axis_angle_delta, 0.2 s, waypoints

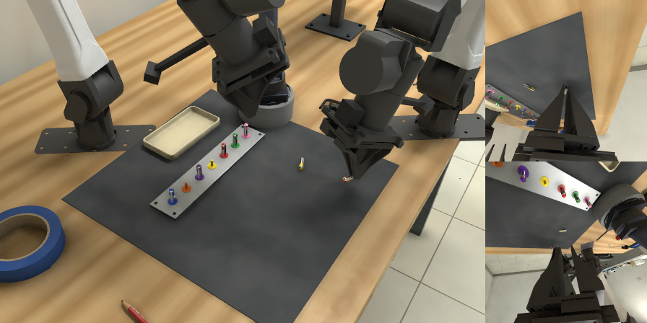R 150 -47 119, -10 53 -84, -99 2 12, 18. L 202 119 30, 13 -35 -93, 92 39 -1, 7. Camera 728 -98 530, -74 6 -67, 7 100 1

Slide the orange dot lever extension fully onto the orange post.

right position: 3.8 -0.1 1.4; rotation: 0.94 -0.35 -0.03 8.9
left position: 0.8 -2.6 2.9; rotation: -0.78 -0.16 -0.60 9.3; gripper: 0.0
